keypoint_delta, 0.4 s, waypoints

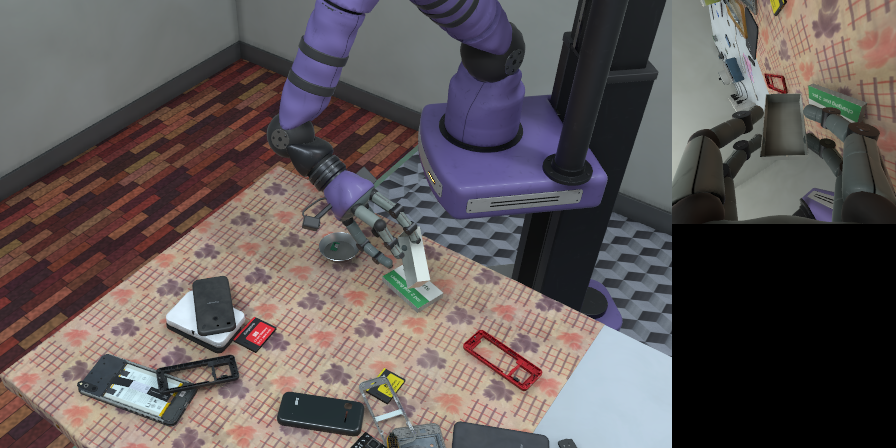R 96 828 856, 68 49 -54, -21 84 50, 42, tips 18 -29 147, 18 29 146, -18 31 147, -18 -31 147. Camera 926, 0 67 74, 100 0 0

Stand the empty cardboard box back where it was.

R567495434531503544480507483t500500500i500500500m500474491r500528491
